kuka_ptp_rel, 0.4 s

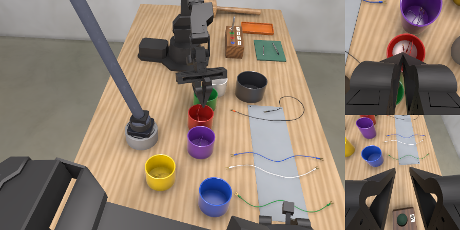R joints 2 -13 122 49 69 70, 353 -314 193, 10 71 -70, 99 2 16, 25. L joints 75 -1 121 175 -38 9, 174 98 87, 15 -33 -93, -93 -36 -2, 0. Camera 212 -594 706, -14 70 -70, 98 19 0

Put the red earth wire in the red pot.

L: PTP_REL {A1 -0.46, A2 8.12, A3 -2.15, A4 -0.49, A5 5.29, A6 0.03}
